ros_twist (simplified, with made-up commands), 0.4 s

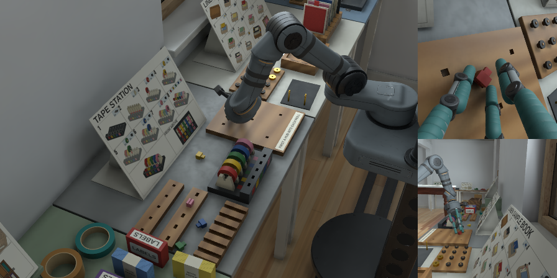R 548 72 45, 36 -61 -71, 36 -61 70, 35. Base. Camera -22 1412 1232, 33 -66 -67, -90 -44 -1

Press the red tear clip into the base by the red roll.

twist: {linear: {x: 0.000, y: 0.000, z: -0.001}, angular: {x: 0.00, y: 0.00, z: 0.00}}
gripper: {position: 0.018}
cmd_vel: {linear: {x: 0.000, y: 0.000}, angular: {z: 0.000}}
